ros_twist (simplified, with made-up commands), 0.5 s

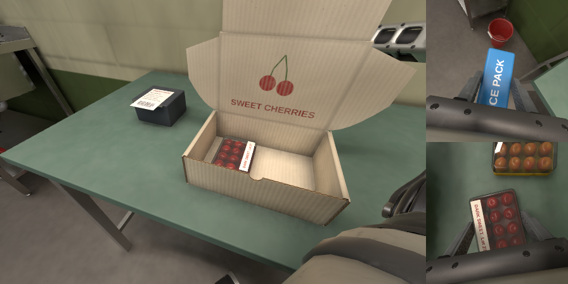R 440 -500 28, 26 37 -89, 82 -58 0, 86. L 606 420 113, 59 0 -81, 0 -100 0, 55. Base. Head -29 41. Camera 114 -41 310, 66 -37 -66, -49 -87 0

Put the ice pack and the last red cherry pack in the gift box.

right_twist: {linear: {x: -0.054, y: 0.035, z: 0.165}, angular: {x: 0.01, y: -0.05, z: -0.02}}
right_gripper: {position: 0.084}
left_twist: {linear: {x: 0.000, y: -0.087, z: 0.056}, angular: {x: 0.00, y: 0.00, z: 0.00}}
left_gripper: {position: 0.053}
cmd_vel: {linear: {x: 0.000, y: 0.000}, angular: {z: 0.000}}
head: {pan: 0.00, tilt: 0.00}
